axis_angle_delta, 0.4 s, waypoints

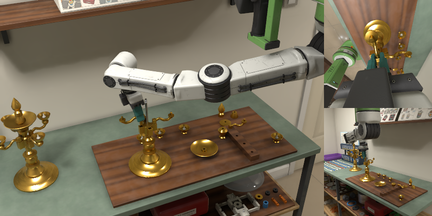R 653 533 254, 0 -18 -98, 100 0 0, 13. Base. Camera -475 847 1035, 79 -28 -54, -36 -93 -4

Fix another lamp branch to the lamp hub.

position: 0.1 0.0 -0.5; rotation: -0.04 0.00 -1.00 0.5; gripper: 0.0
base: 0.0 0.0 0.0
